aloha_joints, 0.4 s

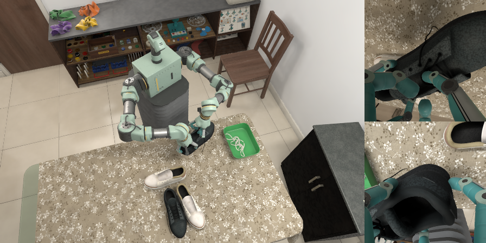R joints 106 39 -103 98 -99 90 -2, 511 -159 246, -1 20 -98, -85 -52 -10, 90, tips 0 -57 147, 47 22 146, -46 23 147. L joints 84 8 -64 87 129 -124 32, 504 -58 282, -1 -26 -97, -4 96 -26, 11, tips 0 3 148, 16 -9 109, -16 -10 109. Torso joints 356. Base. Camera 994 -568 1564, -41 32 -85, 64 77 -1
[1.465, 0.145, -1.113, 1.510, 2.259, -2.172, 0.556, 0.07, 0.000, 0.003, 0.148, 0.016, -0.009, 0.109, -0.016, -0.010, 0.109, 1.841, 0.678, -1.806, 1.717, -1.720, 1.566, -0.031, 0.64, 0.000, -0.057, 0.147, 0.047, 0.022, 0.146, -0.046, 0.023, 0.147, 0.356, 0.000, 0.000, 0.000]

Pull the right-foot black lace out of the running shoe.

[1.443, 0.151, -1.091, 1.524, 2.238, -2.153, 0.544, 0.08, 0.000, -0.003, 0.145, 0.016, -0.009, 0.109, -0.016, -0.010, 0.109, 1.840, 0.681, -1.801, 1.718, -1.715, 1.563, -0.031, 0.53, -0.001, -0.027, 0.143, 0.027, 0.010, 0.143, -0.017, -0.003, 0.137, 0.356, 0.000, 0.000, 0.000]
